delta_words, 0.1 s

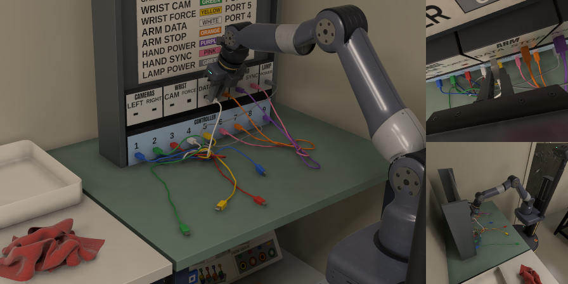R 18 632 1750, -29 89 36, 78 0 63, 14. Base. Camera 795, 1 40 91, 100 -2 0

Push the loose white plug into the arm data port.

R left 3 away 5 tipleft 1 close 14 B500500500
